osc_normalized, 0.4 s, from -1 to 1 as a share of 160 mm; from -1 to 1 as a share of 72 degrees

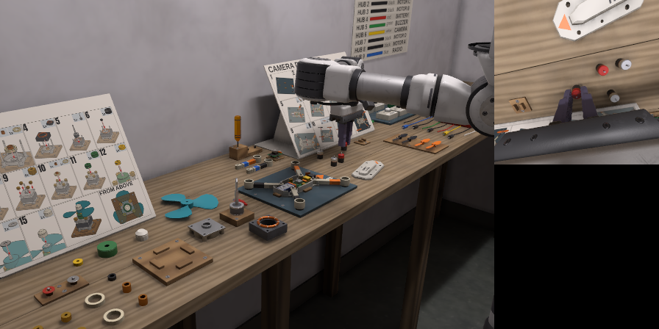R 718 -242 44, 0 0 -100, -1 100 0, 17. Base. Camera -33 947 504, 65 -67 -36, -71 -70 0

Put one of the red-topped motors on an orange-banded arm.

[0.037, 0.327, 0.255, -0.003, 0.000, -0.039, 0.78, 0.000, 0.000, 0.000]
